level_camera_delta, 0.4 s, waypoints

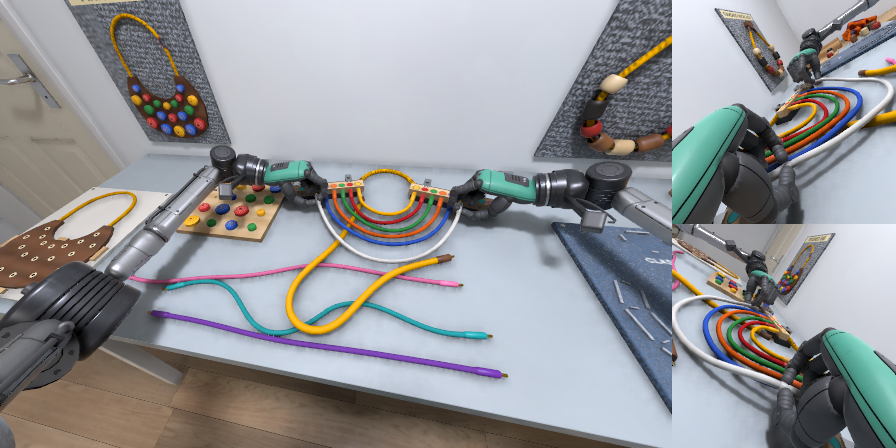R 238 352 391, -54 82 18, -73 -56 39, 0, tips 17 38 105, 19 56 108, 6 45 63, -10 43 56, -22 41 51. L -55 353 446, 57 82 -6, -82 57 -9, 0, tips 18 -36 109, 19 -54 108, 7 -45 63, -10 -43 56, -22 -42 51. Base. Head 10 27. Camera 380, -4 69 72, 100 5 0

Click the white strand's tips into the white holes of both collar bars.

R500500501499501500500t504522485i505477482m500499501r500500500l500500500 L501500500499498500500t503471476i505524482m500500500r500501500l500500500 E500500
